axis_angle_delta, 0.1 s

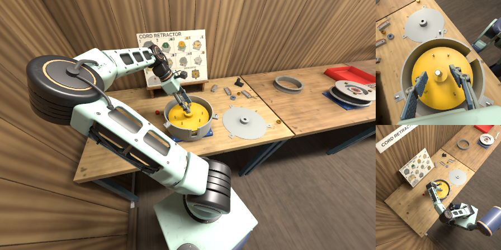R 424 -175 1011, -28 -41 -87, -83 56 1, 68. Base. Camera -15 95 1462, 54 -34 -77, -52 -85 0

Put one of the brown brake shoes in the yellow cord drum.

position: 0.0 0.0 2.8
